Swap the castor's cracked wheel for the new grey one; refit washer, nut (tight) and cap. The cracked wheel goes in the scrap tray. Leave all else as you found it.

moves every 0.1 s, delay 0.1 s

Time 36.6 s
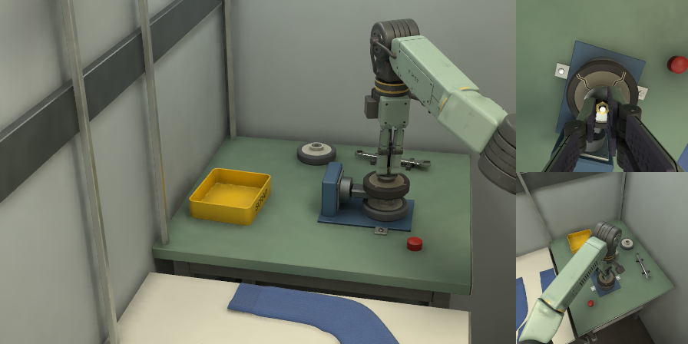C527 R557662578500600500524500403011e592616496

R500500500500444500500e504491500
R500500500500443500500e502495500
R500500500500444500500e499503499
R500500500500443500500
R500500500500443500500e500501499
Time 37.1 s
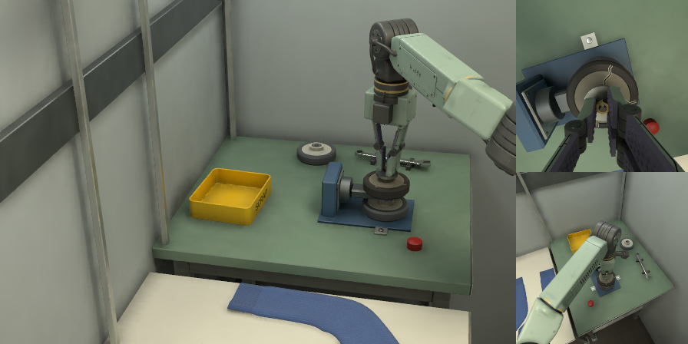C527 R557662578500600500595500468011e593613496

R500500500500444501500e500501498
R500500500500445501500e499504499
R500500500500445500500e500501499
R500500500500444500500e502497499
R500500500500444500500e501499499
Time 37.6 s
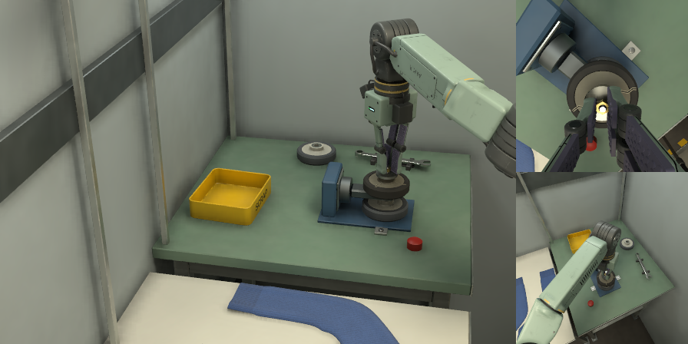C527 R557662578500600500578500563011e593614496

R500500500500444500500e501500499
R501500500500443501500e499503499
R501500500500444501500
R501500500500444500500e500501499
R500500500500444500500e500500500
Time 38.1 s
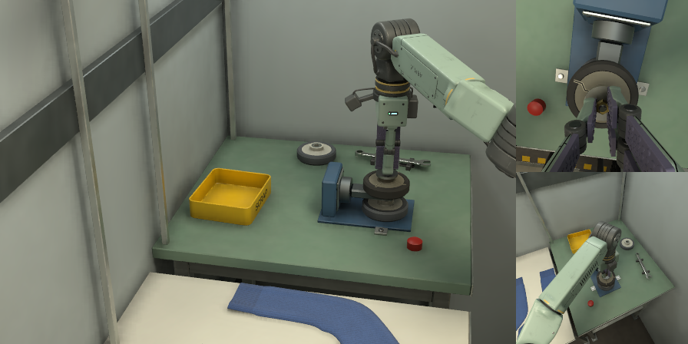C527 R558662578500600500488500599011e593613495

R500500501500444500500e498505500
R500500501500444500500e500499500
R500500501500444500500e500500500
R500500501500445500500e501498500
R500500501500447500500
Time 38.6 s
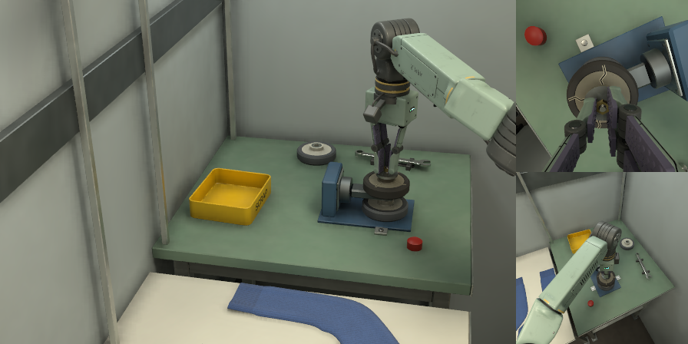C527 R558662578500600500410500544011e593614496

R500500500500465500500
hold
hold
R500500500500500500500
R500500500500500500510
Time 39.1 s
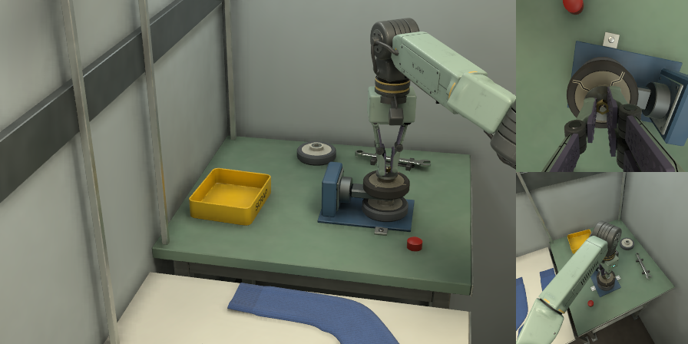C527 R558662578500600500400500505011e594611496

R500500500500500500509
hold
hold
R500500500500504500500
R500500500500522500500e495511499
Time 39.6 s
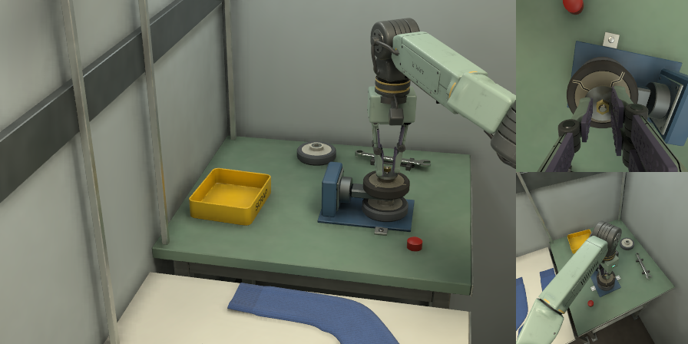C527 R558662578500600500400500505020e594611496

R500500500500543500500
R500500500500553500500
R500500500500555500500
R500500500500557500500
R500500500500557500500
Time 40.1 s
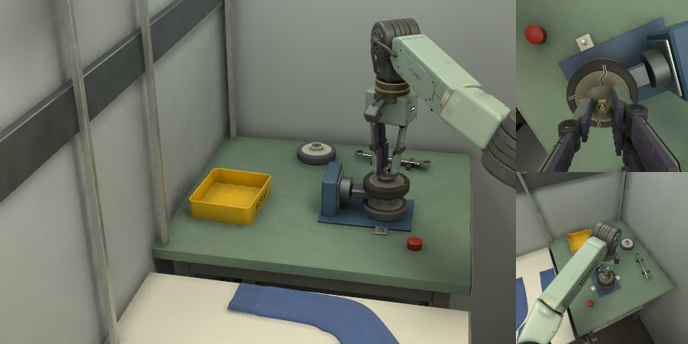C527 R558662578500600500434500575020e590620496

R499500500500557500500e496509501
R499500500500557500500e498503501
R500500500500556500500e499502500
R500500500500557500500e501498500
R500500500500556500500
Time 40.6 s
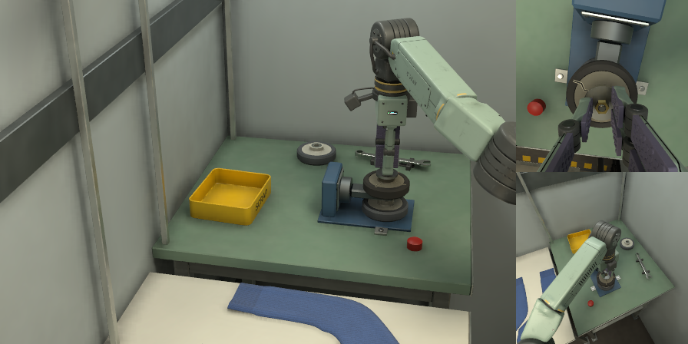C527 R558662578500600500529500596020e589622496

R500499500500556500500e500500500
R500500500500556500500e500498501
R499500500500556501500e500499500
R500500500500555500500e501497500
R500500500500556500500
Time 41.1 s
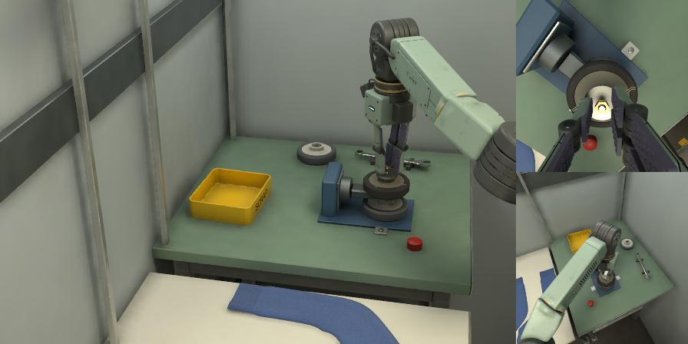C527 R557662578500600500596500527020e589622496

R500500500500556500500e500500500
R500500501500557500500e500499501
R500499500500557500500
R500500500500556500500e500499501
R500501500500556500500
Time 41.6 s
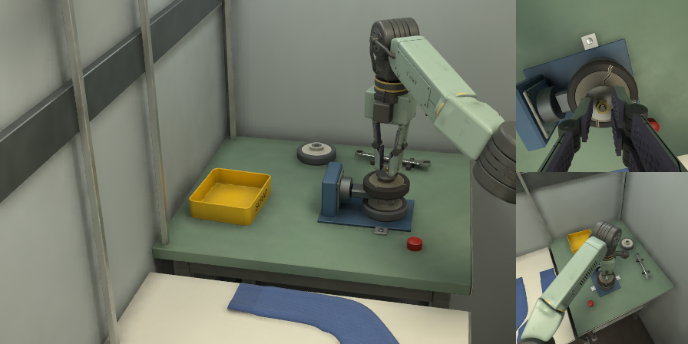C527 R557661578500600500575500433020e589623496

R501500500500556500500e502495500
R501500500500555500500e501496501
R500499500500557500500
R500499500500557500500e500499500
R500500500500552500500
